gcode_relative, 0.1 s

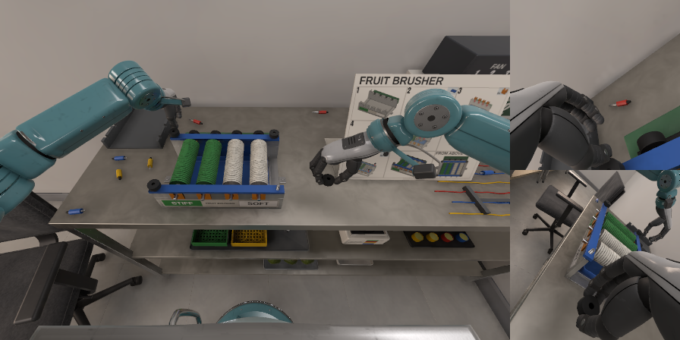R 422 -179 972, 0 0 -100, 22 98 0, 22, tips 15 27 124, 24 64 125, 6 64 125. L 643 245 976, 12 2 -99, -98 -19 -12, 29, tips 13 -29 123, 24 -72 126, 6 -72 125. Base. Head 0 52. Camera 143 0 1358, 62 0 -78, 0 -100 0

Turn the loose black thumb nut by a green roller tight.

T1 G91 G1 X0.0 Y0.0 Z0.0 A0.0 B0.0 C0.0 S7.3
T2 G91 G1 X-6.4 Y-2.7 Z0.1 A0.0 B0.0 C0.0 S32.5
T2 M100 (thumb) 0.6 1.0 0.4
